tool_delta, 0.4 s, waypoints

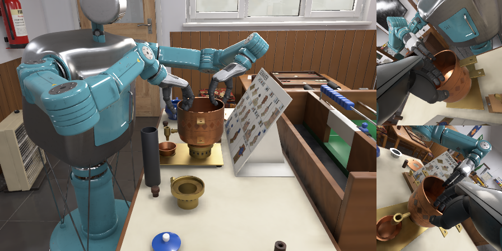R -33 326 898, 11 99 9, 87 -15 47, 23, tips 15 28 124, 24 66 125, 6 66 125. L 105 327 973, -12 99 -4, 87 13 48, 24, tips 15 -27 124, 24 -66 125, 6 -66 125. Base. Camera 529, 0 40 92, 100 1 0

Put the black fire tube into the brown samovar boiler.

R469488433501498513501t500500500i500501500m500500500 L470457467498497477499t500500500m500500500 B500500500
